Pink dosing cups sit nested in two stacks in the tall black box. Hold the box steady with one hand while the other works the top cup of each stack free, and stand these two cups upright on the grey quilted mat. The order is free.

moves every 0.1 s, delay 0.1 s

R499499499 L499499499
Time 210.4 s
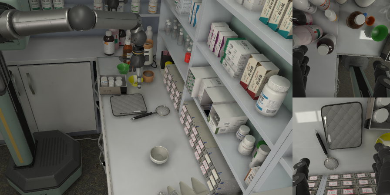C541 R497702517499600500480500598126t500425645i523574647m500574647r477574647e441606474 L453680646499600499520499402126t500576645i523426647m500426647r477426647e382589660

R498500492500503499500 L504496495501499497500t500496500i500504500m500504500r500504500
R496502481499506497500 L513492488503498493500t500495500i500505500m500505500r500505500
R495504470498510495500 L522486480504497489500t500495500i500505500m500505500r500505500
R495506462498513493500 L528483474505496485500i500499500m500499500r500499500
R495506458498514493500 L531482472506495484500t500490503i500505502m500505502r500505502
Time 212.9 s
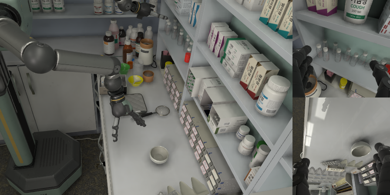C541 R490717435531588465575500566126t500425645i523574647m500574647r477574647e417617420 L523646596578538550555497417118t500569645i523433647m500433647r477433647e412589602

hold
hold
R498499501 L498499501
hold
hold
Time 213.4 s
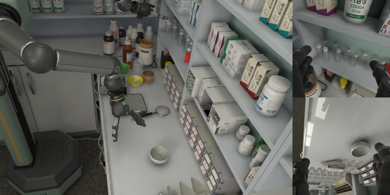C541 R490717435531589465575500567126t500425645i523574647m500574647r477574647e417617420 L523646596578538550555497417118t500569645i523433647m500433647r477433647e412589602

R498498501
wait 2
R499498501 L498500501
L498502501
Re501502502 L498504501e501508499
Re501504501 L498505501e501510499
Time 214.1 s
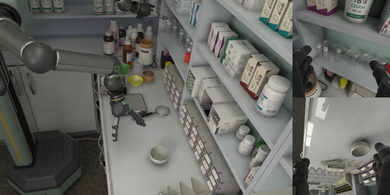C541 R490717435531589465575500567126t500425645i523574647m500574647r477574647e417617420 L523646596578538550555497417118t500569645i523433647m500433647r477433647e412589602

Re500506501 L498506501e501511498
Re500506500 L498507501e501511498
Re500507500 L498509501e501513498
Re500508500 L498511501e501514498
Re499509500 L498513502e501516498
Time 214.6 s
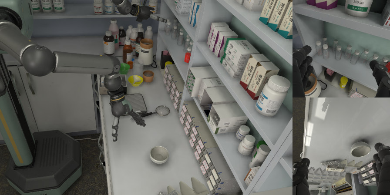C541 R490717435531589465574500567126t500425645i523574647m500574647r477574647e416620419 L523651596578538550555497416118t500569645i523433647m500433647r477433647e412594603

R499497501e499509500 L498513501e500517498
Re499511500 L498514501e500519498
Re499511500 L498515501e501520498
Re499512501 L498517501e501521498
Re499513501 L498518501e501522498
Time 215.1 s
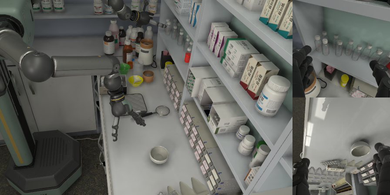C541 R490716435531589465574500567126t500425645i523574647m500574647r477574647e414625418 L523659596578538550555497416118t500569645i523433647m500433647r477433647e412603603

Re499513501 L498519501e501523498
Re499514501 L498519501e501523498
Re500514501 L498520501e501523498
Re500513501 L498521501e502523498
Re500512502 L499521501e502523498
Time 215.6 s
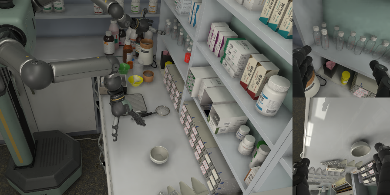C541 R490716435531589465575500567126t500425645i523574647m500574647r477574647e413633418 L523670596578538550555497417118t500569645i523433647m500433647r477433647e412614603

Re500510502 L499521501e502523498
Re500507503 L498520501e502523498
Re500505504 L498518501e501522498
Re499503505 L498518501e501522498
Re499502505 L498519501e501522498
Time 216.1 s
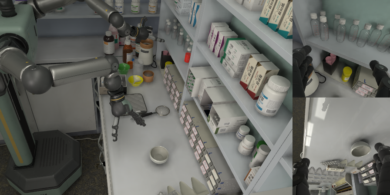C541 R490716435531589465575500567126t500425645i523574647m500574647r477574647e411638418 L523682596578538550555497417118t500569645i523433647m500433647r477433647e412625602

Re499503505 L498518501e501522498
Re499504506 L499518501e501522498
Re499504506 L499519501e501522498
Re498503506 L498518501e501522498
Re498504506 L498519501e501522498
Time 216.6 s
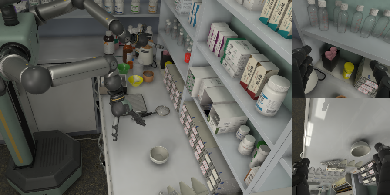C541 R490716435531588465575500567126t500425645i523574647m500574647r477574647e410640420 L523693596578538550555497417118t500569645i523433647m500433647r477433647e412636602

Re498505506 L498519501e501522498
Re498505507 L498518500e501522498
Re498506507 L498517500e501522499
Re498506507 L499516501e501521499
Re498506507 L499515502e500520499
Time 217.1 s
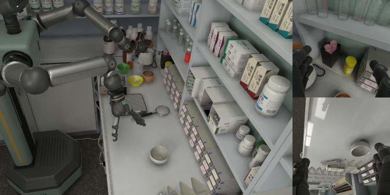C541 R490717435531589465575500567126t500425645i523574647m500574647r477574647e407642422 L523704596578538550555497416118t500569645i523433647m500433647r477433647e412647602

Re498506507 L498514501e500519498
Re499506506 L498512501e500517498
Re499504506 L499511500e501515498
Re499503505 L499510501e501513498
Re500503504 L498508501e501511499
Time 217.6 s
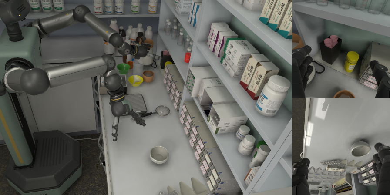C541 R490716435531589465575500567126t500425645i523574647m500574647r477574647e405645425 L523711596578538550555497417118t500569645i523433647m500433647r477433647e412655602

Re500503504 L498507501e501510499
R498500501 L499506501e501509498
R498500501 L499504501e501507498
Le501505499
L498500500
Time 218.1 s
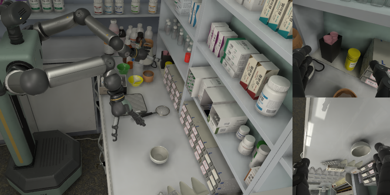C541 R490717435531589465575500567126t500425645i523574647m500574647r477574647e404647426 L523715596578538550555497417118t500569645i523433647m500433647r477433647e412659602

hold
hold
hold
L505502507t500496500i500503500m500503500r500503500
L511504514499501499500t500495500i500504500m500504500r500504500
L514505517499501498500i500504500m500504500r500504500e505513509
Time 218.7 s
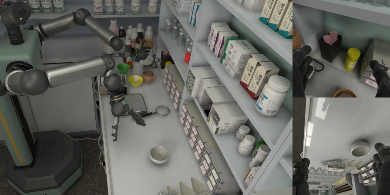C541 R490717435531589465575500567126t500425645i523574647m500574647r477574647e404647426 L524716597578538550555497417117t500568645i523433647m500433647r477433647e412660602

L514505517t500499500i500499500m500499500r500499500e505517510
L514505516499500499500t500494502i500502501m500502501r500502501
L514504515499500499500t500500499i500501500m500501500r500501500
L514504515t500497501i500502500m500502500r500502500
L513503515500499499500t500491501i500505500m500505500r500505500e505517500
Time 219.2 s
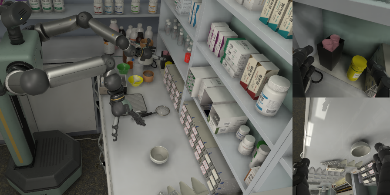C541 R490717435531589465575500567126t500425645i523574647m500574647r477574647e404647426 L532719605579537549554494416107t500562646i523437647m500437647r477437647e414666607

L513502515500498499500t500501499i500500499m500500499r500500499e506520498
R499499501 L514502516500496500500t500497500i500501500m500501500r500501500
L513502516501495500500t500505498i500498499m500498499r500498499
L512501514502494500500t500504499
L509501514502494500500e505533470
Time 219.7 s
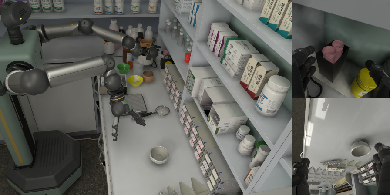C541 R490717435531589465575500567126t500425645i523574647m500574647r477574647e404647426 L541721614576536553559495419103t500560646i523439647m500439647r477439647e417676602

L507501512502495500500e504536468
L504504516501496500500
L502509518500498498500
L503509517499500496500e501511511
L503510514497503496500e502500529
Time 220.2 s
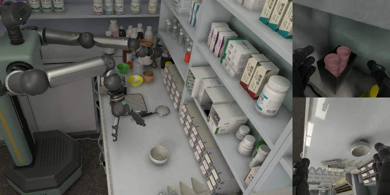C541 R490717435531589465575500567126t500425645i523574647m500574647r477574647e404647426 L546723621572535560565496424107t500563645i523438646m500438646r477438646e419691589

L502510510496505496500e501495534
L501510508497505496500
L501508505497505497500
L501507503497505499500
L501506503497504499500
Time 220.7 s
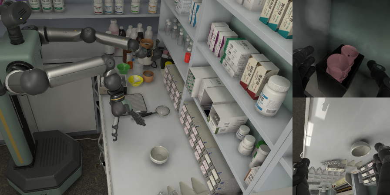C541 R490717435531589465575500567126t500425645i523574647m500574647r477574647e404647426 L549729626578533553559488420107t500563645i523438646m500438646r477438646e419689605

L501505503498503500500
L501503503499502500500
L499500501499501500500
hold
hold
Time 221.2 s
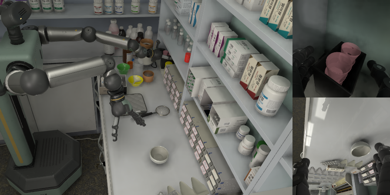C541 R490717435531589465575500567126t500425645i523574647m500574647r477574647e404647426 L550732627581534548555485418107t500563645i523438646m500438646r477438646e418689608

Lt500496500i500504500m500504500r500504500
Lt500493500i500507500m500507500r500507500
Lt500490500i500510500m500510500r500510500
Lt500490500i500511500m500511500r500511500
Lt500492500i500511500m500511500r500511500
Lt500494500i500512500m500512500r500512500
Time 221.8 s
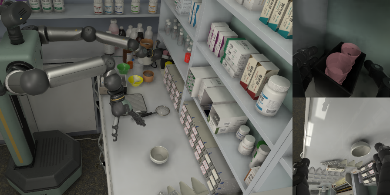C541 R490717435531589465575500567126t500425645i523574647m500574647r477574647e404647426 L550732627581534548555485418090t500555645i523448646m500448646r477448646e418689608

Lt500494500i500512500m500512500r500512500
Lt500493500i500512500m500512500r500501500
Lt500505500i500511500m500511500
Lt500498500i500500501m500500501r500502500
Lt500491500i500501500m500501500r500507500
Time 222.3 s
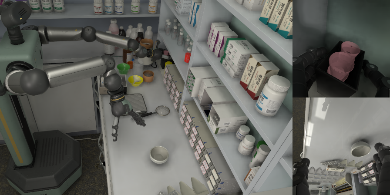C541 R490717435531589465575500567126t500425645i523574647m500574647r477574647e404647426 L550732627581534548555485418067t500549645i523465646m500464646r477457646e418689608

Lt500478498i500507499m500507499r500515499
Lr500513499
Lt500482498i500509499m500511499r500515499
Lt500482498m500513498r500517498
Lr500517498
Lm500511498
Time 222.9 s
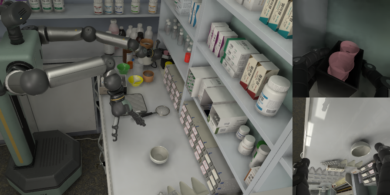C541 R490717435531589465575500567126t500425645i523574647m500574647r477574647e404647426 L550732627581534548555485418061t500545645i523471646m500466647r477461647e418689608

hold
hold
L497499500
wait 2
L495496497500499500500
L492492493501498500500
L489486489502497500500
L486482486502495501500
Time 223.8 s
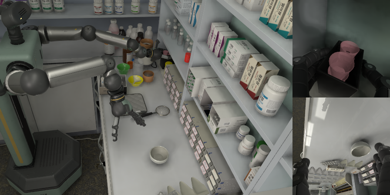C541 R490717435531589465575500567126t500425645i523574647m500574647r477574647e404647426 L549730625580534550557486419061t500545645i523471646m500466647r477461647e418688608

L485481485502495502500
L484483486503496502500
L483484487503497501500
L482485487502498501500
L481486489502499501500
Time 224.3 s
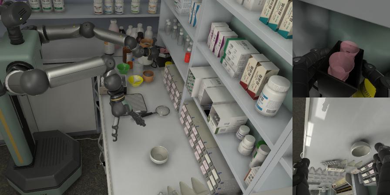C541 R490717435531589465575500567126t500425645i523574647m500574647r477574647e404647426 L541721616575534557562492422061t500545645i523471646m500466647r477461647e418681605

L480486490502500501500
L479487490502501500500
L479487491502503500500
L480486490501504500500
L480484489500505499500
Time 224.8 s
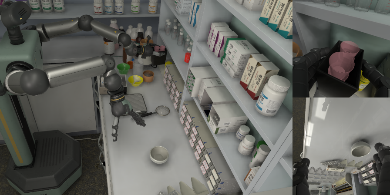C541 R490717435531589465575500567126t500425645i523574647m500574647r477574647e404647426 L531714610577532556560496420061t500545645i523471646m500466647r477461647e415672610

L483485488500505499500
L486484488500506499500
L488483486499507499500
L489482485498507498500
L488481479498508498500
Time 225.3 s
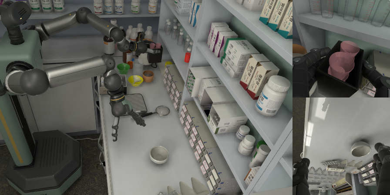C541 R490717435531589465575500567126t500425645i523574647m500574647r477574647e404647426 L523705602583531546550494414061t500545645i523471646m500466647r477461647e411664619

L487481472497510499500
L484483463497511500500
L481487458497512501500
L480492453497512502500
L479497453498511502500
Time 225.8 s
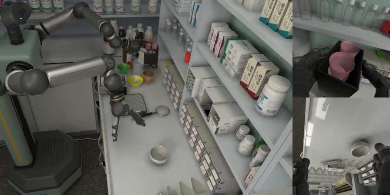C541 R490717435531589465575500567126t500425645i523574647m500574647r477574647e404647426 L516697582591532527532489406061t500545645i523471646m500466647r477461647e407657622

L478501453499510501500
L478503454499509500500
L478505453499509500500
L477506453500509501500
L477508453500509501500
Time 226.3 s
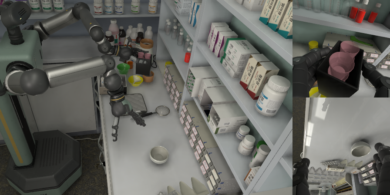C541 R490717435531589465575500567126t500425645i523574647m500574647r477574647e404647426 L505699555594534509514487402061t500545645i523471646m500466647r477461647e408655616

L478508454500509500500
L478509454500509500500
L478510455500509500500
L478511454499509500500
L478511455499508500500
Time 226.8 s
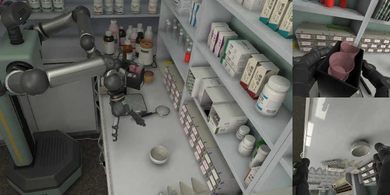C541 R490717435531589465575500567126t500425645i523574647m500574647r477574647e404647426 L493705528594535493497488401061t500545645i523471646m500466647r477461647e411657604

L478512454500508500500
L479512454500509500500
L480514455499509500500
L481516455499508500500
L483518457500508500500
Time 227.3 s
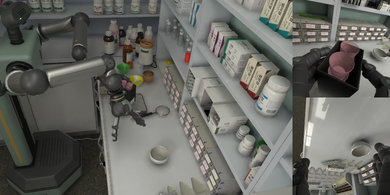C541 R490717435531589465575500567126t500425645i523574647m500574647r477574647e405647426 L483712502591535478482487403061t500545645i523471646m500466647r477461647e412660590

L485519459500508500500
L489519465500507500500
L492519470500506500500e501516481
L494517476500505499500e504522487
L496515481500504499500e504522493
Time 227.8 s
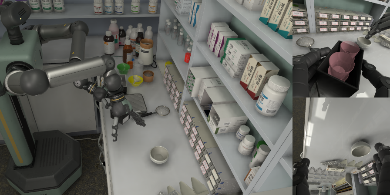C541 R490717435531589465575500567126t500425645i523574647m500574647r477574647e405647426 L477723481588535467470487406061t500545645i523471646m500466647r477461647e412667577

L497512487e503518494
L498508491500502500500e502513495
L498504495
hold
hold
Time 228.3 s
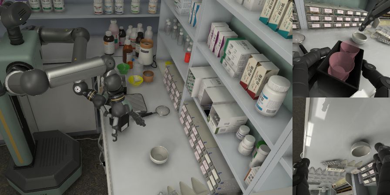C541 R490717435531589465575500567126t500425645i523574647m500574647r477574647e404647426 L477729475587535464466488407061t500545645i523471646m500466647r477461647e414675574

hold
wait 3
L500498502
hold
L499499501
hold
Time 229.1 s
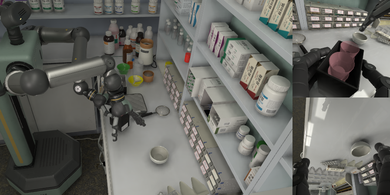C541 R490717435531589465575500567126t500425645i523574647m500574647r477574647e404647426 L477729475587535464466488407061t500545645i523471646m500466647r477461647e414675574

hold
L498500501
L498502501e502507500
L499504500e503511501
L500504501e503511502
L499503501501500500500e502510501
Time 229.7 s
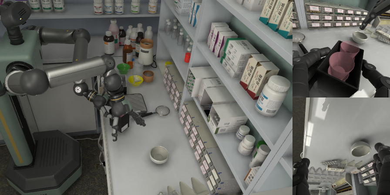C541 R490717435531589465575500567126t500425645i523574647m500574647r477574647e405647426 L477730475587535464466487407061t500545645i523471646m500466647r477461647e415677575

L498503501e502510501
L498502501e502509501
L499502501e503509500
L499503501e501508502
L499498501e499498499
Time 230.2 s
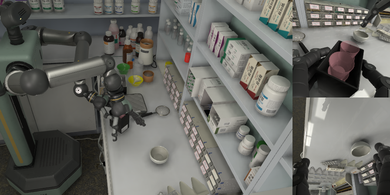C541 R490716435531589465575500567126t500425645i523574647m500574647r477574647e405647426 L477732475587535464466488407061t500545645i523471646m500466647r477461647e416682576

hold
hold
L498499501
hold
hold
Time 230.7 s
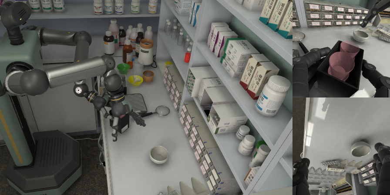C541 R490717435531589465575500567126t500425645i523574647m500574647r477574647e404647426 L477732475587535464466488407061t500545645i523471646m500466647r477461647e416682576

hold
Ri500506498r500506498
Ri500516492r500516492
Ri500516491r500516491
Ri500523485r500523485
Ri500516489r500516489
Ri500511491r500511491
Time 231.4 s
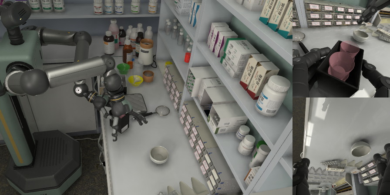C541 R490717435531589465575500567126t500425645i523591638m500574647r477591638e404647426 L477732475587535464466488407061t500545645i523471646m500466647r477461647e416682576

hold
hold
Rt500502500m500498500 Lt500487499i500503499m500507499r500511498
Rt500506500m500495500 Lt500496500i500501500m500502500r500503500
Rt500509500m500492500 Lt500501500i500499500m500499500r500499500
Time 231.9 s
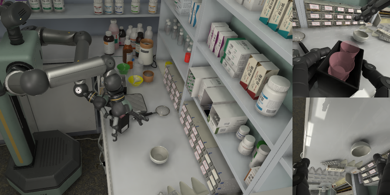C541 R490717435531589465575500567126t500425645i523598633m500572647r477598633e404647426 L477732475587535464466488407061t500545645i523471646m500466647r477461646e416682576

Rt500510500m500490500
Rt500510500m500489500 Li500499500m500499500r500499500
Rt500508500m500489500 Lt500501500i500499500m500499500r500499500
Rt500507499m500489499 Lt500503500i500496500m500497500r500497500
Rt500506499m500489499 Lt500507500i500491500m500491500r500493500
